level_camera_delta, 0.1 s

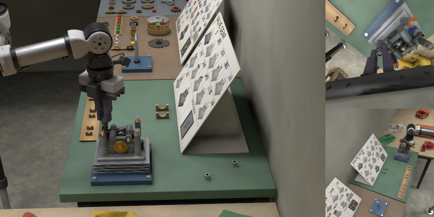R -163 749 1217, 0 100 0, 87 -1 -50, 13. Base. Camera 890, -1 51 86, 100 1 0

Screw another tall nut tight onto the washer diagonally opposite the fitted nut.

R499500499500559500487 B500500500
